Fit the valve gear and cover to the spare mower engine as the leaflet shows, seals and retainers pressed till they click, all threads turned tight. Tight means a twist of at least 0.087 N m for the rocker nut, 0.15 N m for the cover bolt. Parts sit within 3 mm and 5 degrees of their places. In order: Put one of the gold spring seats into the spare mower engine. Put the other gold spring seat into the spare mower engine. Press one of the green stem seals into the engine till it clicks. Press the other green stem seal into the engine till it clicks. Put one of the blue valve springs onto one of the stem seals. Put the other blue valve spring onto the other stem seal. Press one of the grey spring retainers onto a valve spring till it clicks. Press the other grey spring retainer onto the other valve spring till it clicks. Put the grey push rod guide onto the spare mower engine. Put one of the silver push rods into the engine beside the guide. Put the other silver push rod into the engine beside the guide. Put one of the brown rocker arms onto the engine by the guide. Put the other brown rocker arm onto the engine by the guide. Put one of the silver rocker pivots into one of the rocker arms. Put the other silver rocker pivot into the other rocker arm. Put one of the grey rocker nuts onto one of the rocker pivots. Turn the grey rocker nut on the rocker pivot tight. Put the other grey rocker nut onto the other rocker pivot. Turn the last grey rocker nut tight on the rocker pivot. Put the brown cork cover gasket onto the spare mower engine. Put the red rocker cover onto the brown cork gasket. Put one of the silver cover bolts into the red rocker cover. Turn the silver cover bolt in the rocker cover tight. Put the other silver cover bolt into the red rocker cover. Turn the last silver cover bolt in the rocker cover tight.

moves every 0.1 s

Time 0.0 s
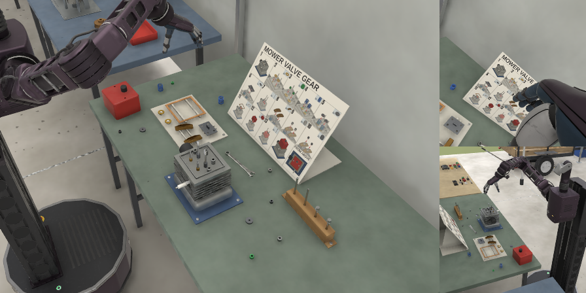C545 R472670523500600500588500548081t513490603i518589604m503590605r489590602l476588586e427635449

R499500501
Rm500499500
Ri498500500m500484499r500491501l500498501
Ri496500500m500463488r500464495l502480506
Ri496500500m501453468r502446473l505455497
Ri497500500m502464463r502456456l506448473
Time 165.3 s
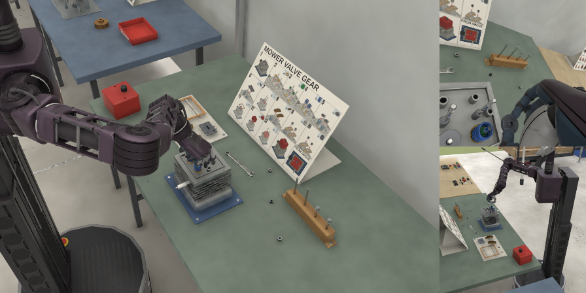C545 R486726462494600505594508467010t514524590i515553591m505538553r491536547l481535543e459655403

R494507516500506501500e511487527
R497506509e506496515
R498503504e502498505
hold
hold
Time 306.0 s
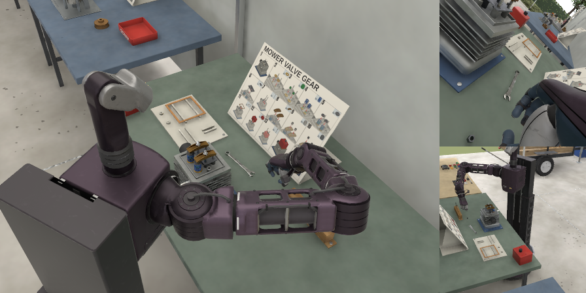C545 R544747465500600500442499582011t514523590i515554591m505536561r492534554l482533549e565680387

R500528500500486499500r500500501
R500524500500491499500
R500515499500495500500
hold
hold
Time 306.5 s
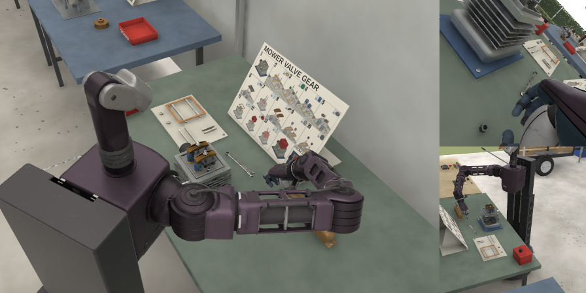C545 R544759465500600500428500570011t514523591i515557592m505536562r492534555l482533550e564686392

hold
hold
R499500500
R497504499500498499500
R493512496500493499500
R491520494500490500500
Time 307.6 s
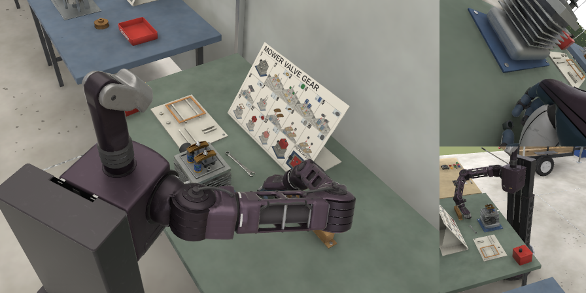C545 R542771463500600500413500550011t514523591i515557592m505536562r492534555l482533550e563693397

R499506500500491499500
R499505499
hold
Rt500499500
hold
Rt501499500
Ri499501501
hold
R500501498
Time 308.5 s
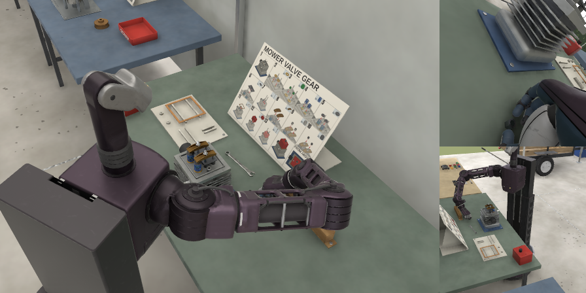C545 R542772463501600501410500544011t514523590i514556591m505536562r492534555l482533550e562694399

R500499497t500504500i500496501
R500499497
Rt500504500
Rt500503500i501495500
Ri501495500
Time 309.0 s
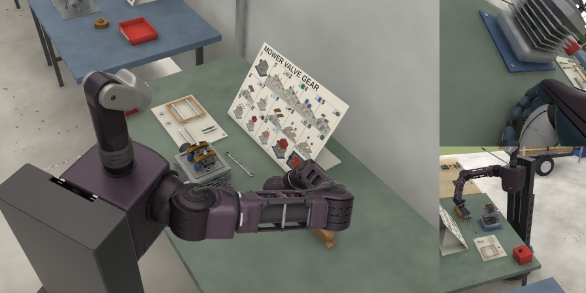C545 R542772462501600500410500544005t515527590i515552592m505536562r492534555l482533550e562694398

Ri501495500
Rt500496500i500495500
Rt500498500i500499500
Rt500502499i500498499m500500499r500500499l501500499
Rt501505498i501497498m500500497r500500497l501500498
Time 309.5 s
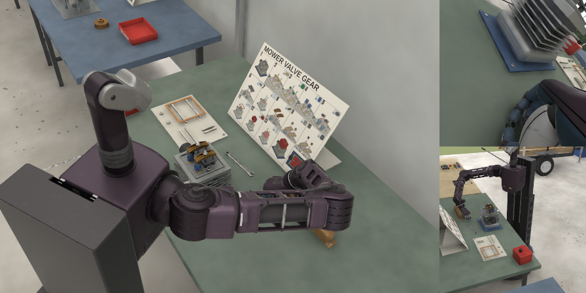C545 R542772462501600500410501544004t515526590i516547591m505536562r492534555l482533550e562694398

Rt501505498
R499498500i500496499m500500497l500500498
R499495500t500504499m500500497r500500498l500500498
R499493500r500500498
R498491499i501496498m500500497r500500498l500500498
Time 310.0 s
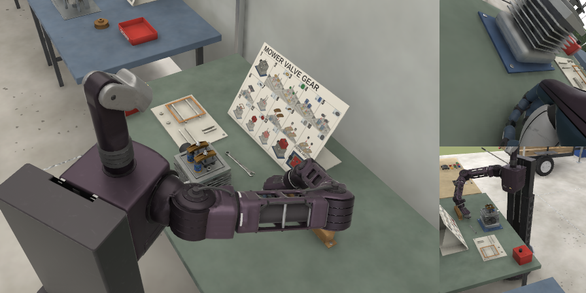C545 R542771462501600500410501545002t515527590i515546592m505536557r492534552l482533547e563693398

R498489500r500500498
R499487500
R499491500m500501499r500501498l500501499
hold
hold
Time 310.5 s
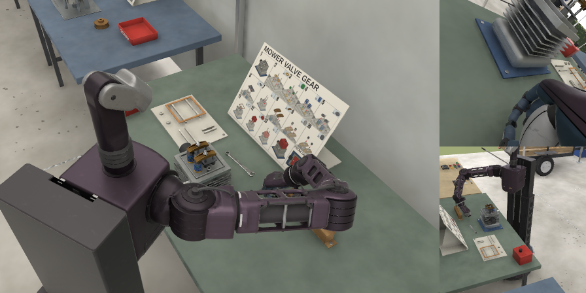C545 R542767462501600500410501544002t515528590i516546592m505537555r492535549l482534545e563691397

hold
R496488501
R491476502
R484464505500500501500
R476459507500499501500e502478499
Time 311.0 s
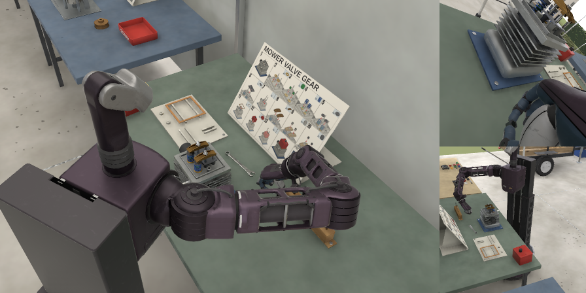C545 R538757463500600500410500544002t514528590i516546592m505537555r492535549l482534545e564687395

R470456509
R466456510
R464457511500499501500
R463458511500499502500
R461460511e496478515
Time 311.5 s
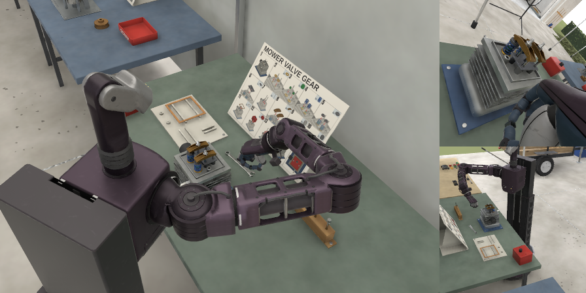C545 R521736468499600501410499543000t515529590i516545591m505537555r492535549l482534545e563677399

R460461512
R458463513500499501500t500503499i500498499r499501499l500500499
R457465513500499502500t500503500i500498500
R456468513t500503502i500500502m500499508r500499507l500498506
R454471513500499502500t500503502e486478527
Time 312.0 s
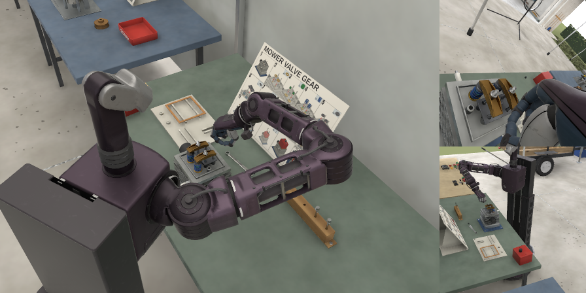C545 R501719475497600500409497542000t515533590i516543591m505536558r492534552l482533547e559667410

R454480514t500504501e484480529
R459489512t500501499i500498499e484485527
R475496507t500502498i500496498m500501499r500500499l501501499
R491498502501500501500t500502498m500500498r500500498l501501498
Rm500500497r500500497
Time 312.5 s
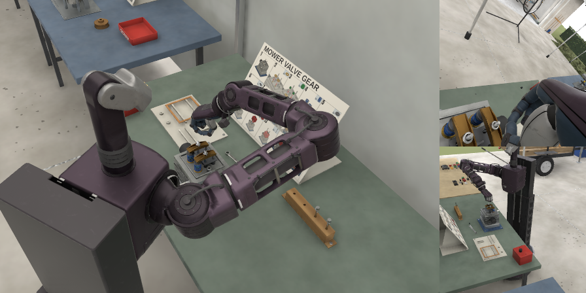C545 R488714479496600501409496541000t514533590i516542592m505536561r492534554l482533549e553661420

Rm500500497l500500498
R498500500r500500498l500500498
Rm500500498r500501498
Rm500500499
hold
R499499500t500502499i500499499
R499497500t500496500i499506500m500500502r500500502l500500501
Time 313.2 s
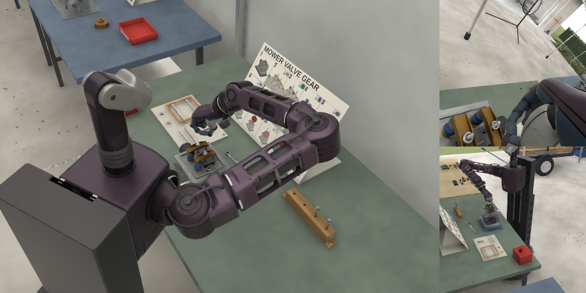C545 R488714478495600501409495541000t514533590i516542592m505537558r492535551l482533547e553661420

R498495500t500490501i499512500m500499503r500499504
R498493499t500489501i498513500m500499503
R499491499t500492500m500500502l500500501
R499489499m500501502r500500501l500500501
R499490500i500501500l500500501
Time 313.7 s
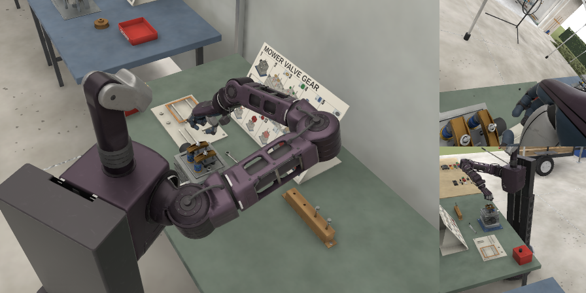C545 R488711478495600501409496541011t514523591i514556592m505536561r492534555l482533548e553659419

Rl500500501
Rl500500501
hold
hold
Rl501500501
hold
R498499500
hold
R498500500
R498500500
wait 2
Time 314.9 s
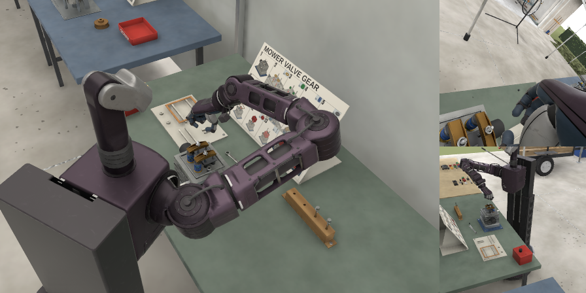C545 R488710479495600501409495541012t514522590i514556592m505537562r492534555l483533550e553659420

R506505500500503500500
R514511500500506500500
R523519501500513499500
R529526502500519499500e509502482
R535533502500525499500e509500479
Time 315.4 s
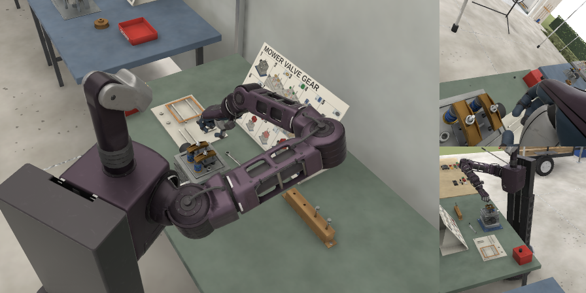C545 R496716479496600501417496555012t514522590i514556592m505537562r492534555l483533550e556661415

R539537503500528499500
R540539503500529499500e508508484
R540539503499530499500e508516487
R540541503499530499500e510526486
R540541503499530498500e509532488
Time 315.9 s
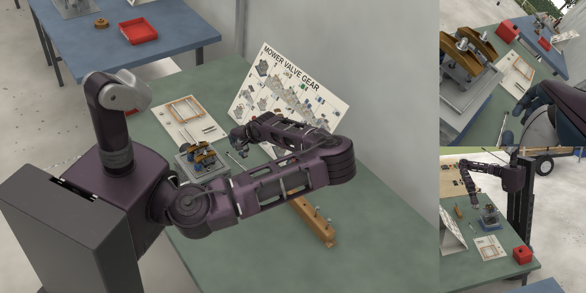C545 R516736481498600501452498588012t514522590i514556592m505537562r492534555l483533550e560667407

R539541504500530498500
R536540504500529498500
R530536503500525499500
R523530502500519499500
R515523501500511499500
